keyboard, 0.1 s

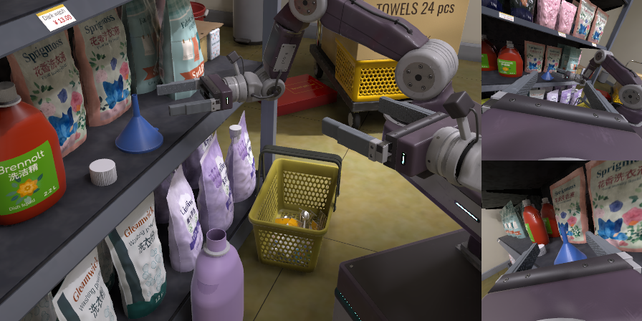R -173 550 1178, -93 0 -36, -36 0 93, 110. L 179 372 736, -58 7 81, 81 -1 59, 110. Camera 1154, 0 52 85, 100 0 0

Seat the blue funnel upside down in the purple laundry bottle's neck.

R> a3 f1 s1
